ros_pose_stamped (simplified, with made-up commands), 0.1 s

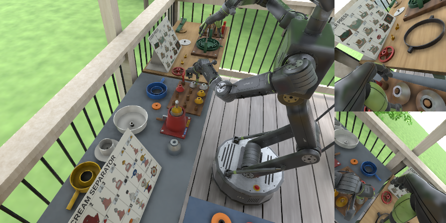R 478 -177 391, -1 0 -100, 96 26 -1, 96, tips 15 -12 123, 21 106 124, 4 106 125, -13 107 122, -28 104 102. L 545 -136 73, 1 -1 -100, -76 65 -2, 65, tips 15 -7 125, 24 -87 125, 6 -86 125, -10 -41 66, -21 -39 59. Base. Camera 248 1006 964, 28 -64 -72, -92 -39 -1
right_pose: {position: {x: 0.4777, y: -0.1774, z: 0.3907}, orientation: {x: -0.607, y: -0.795, z: 0.001, w: 0.005}}
right_gripper: {position: 0.0960}
right_thumb: {thumb_x: 0.0150, thumb_y: -0.0120, thumb_z: 0.1231}
right_index: {index_x: 0.0211, index_y: 0.1056, index_z: 0.1242}
right_middle: {middle_x: 0.0040, middle_y: 0.1063, middle_z: 0.1253}
right_ring: {ring_x: -0.0125, ring_y: 0.1067, ring_z: 0.1216}
right_little: {little_x: -0.0281, little_y: 0.1044, little_z: 0.1022}
left_pose: {position: {x: 0.5447, y: -0.1355, z: 0.0728}, orientation: {x: -0.416, y: 0.909, z: -0.007, w: 0.004}}
left_gripper: {position: 0.0652}
left_thumb: {thumb_x: 0.0147, thumb_y: -0.0065, thumb_z: 0.1246}
left_index: {index_x: 0.0239, index_y: -0.0870, index_z: 0.1251}
left_middle: {middle_x: 0.0061, middle_y: -0.0865, middle_z: 0.1251}
left_ring: {ring_x: -0.0096, ring_y: -0.0405, ring_z: 0.0657}
left_little: {little_x: -0.0215, little_y: -0.0390, little_z: 0.0594}
base: {forward: 0.0000, left: 0.0000, turn_left: 0.000}

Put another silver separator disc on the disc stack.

right_pose: {position: {x: 0.4779, y: -0.1779, z: 0.3909}, orientation: {x: -0.607, y: -0.794, z: 0.002, w: 0.005}}
left_pose: {position: {x: 0.5442, y: -0.1351, z: 0.0699}, orientation: {x: -0.416, y: 0.909, z: -0.006, w: 0.003}}
left_thumb: {thumb_x: 0.0148, thumb_y: -0.0061, thumb_z: 0.1246}
left_index: {index_x: 0.0238, index_y: -0.0871, index_z: 0.1251}
left_middle: {middle_x: 0.0061, middle_y: -0.0858, middle_z: 0.1252}
left_ring: {ring_x: -0.0098, ring_y: -0.0400, ring_z: 0.0654}
left_little: {little_x: -0.0213, little_y: -0.0390, little_z: 0.0594}
